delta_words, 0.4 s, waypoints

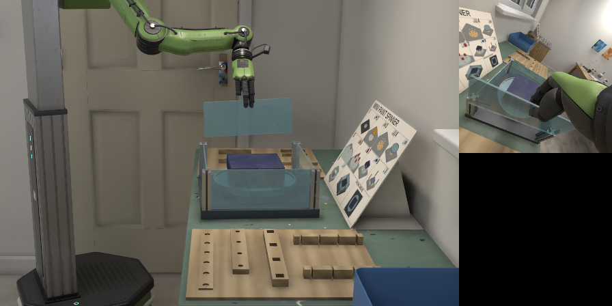R 63 372 1930, 5 99 -9, -3 -9 -100, 0, tips 15 38 124, 24 51 125, 7 54 125, -10 43 55. Base. Camera 627, 0 27 96, 100 -1 0

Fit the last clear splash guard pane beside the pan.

R right 7 down 3 near 24 cw 2t502512496i498494498m500496498r500499501 B500500500
